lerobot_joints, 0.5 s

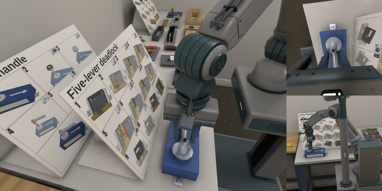R joints -51 32 1 94 1 55 141, 391 425 91, -2 0 -100, 100 0 -2, 32. Torso joints 486. Base. Camera 420 712 452, 21 -74 -64, -97 -26 -2
{"j1.pos": -51.3, "j2.pos": 32.2, "j3.pos": 0.5, "j4.pos": 93.6, "j5.pos": 1.1, "j6.pos": 54.9, "j7.pos": 140.9, "grip.pos": 29, "t1.pos": 486.3, "forward.pos": 0.0, "left.pos": 0.0, "turn_left.pos": 0.0}

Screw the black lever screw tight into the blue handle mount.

{"j1.pos": -50.3, "j2.pos": 32.4, "j3.pos": 4.7, "j4.pos": 88.9, "j5.pos": -3.1, "j6.pos": 58.6, "j7.pos": 124.2, "grip.pos": 15, "t1.pos": 486.4, "forward.pos": 0.0, "left.pos": 0.0, "turn_left.pos": 0.0}
